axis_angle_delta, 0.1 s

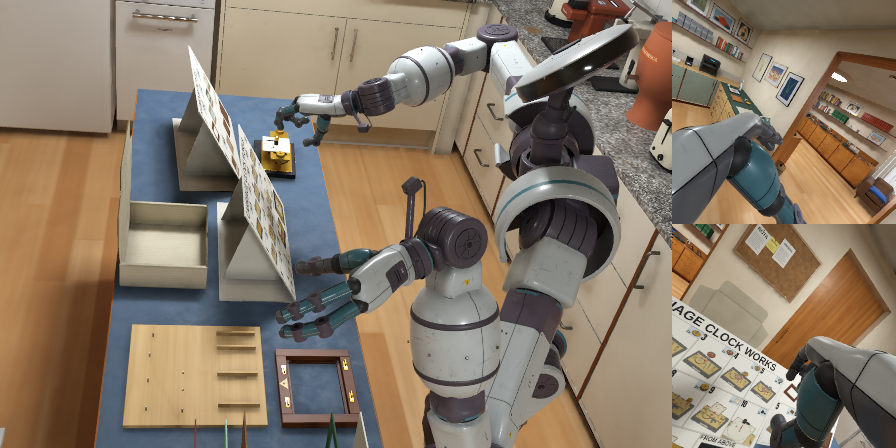R 607 -364 287, 42 -11 -90, 91 5 41, 38, tips 22 18 144, 23 98 144, 8 55 93. L 470 635 610, 90 3 -44, -2 -99 -11, 119, tips 21 14 152, 30 -130 154, 6 -130 154. Base. Camera 417 1549 1396, 1 -81 -58, -98 -12 15

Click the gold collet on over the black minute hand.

right position: 0.2 3.5 0.7; rotation: 0.18 0.14 0.97 2.5; gripper: 3.8; thumb: 0.0 0.0 -0.1; index: 0.0 0.0 0.0; middle: 0.0 0.0 0.0
left position: 0.0 0.0 0.0; rotation: -0.45 -0.35 -0.82 0.1
base: 0.0 0.0 0.0
